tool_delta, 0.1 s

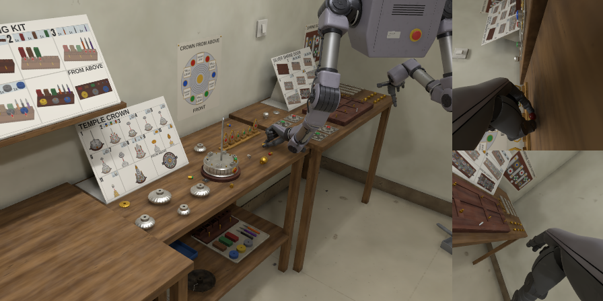R 867 700 2039, 35 92 19, 13 -25 96, 96, tips 15 -12 123, 26 105 124, 5 106 125, -16 106 122, -40 102 103. L 225 873 1809, -78 62 11, 0 18 -98, 3, tips 15 -33 124, 21 -58 125, 5 -44 74, -11 -40 66, -27 -37 59. Base. Camera 888, 2 45 89, 100 -5 0

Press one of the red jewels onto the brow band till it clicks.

R500500500t500500500 L494501498500500500497t501491498i499507497m500500497r500500497l500500498 B500500500
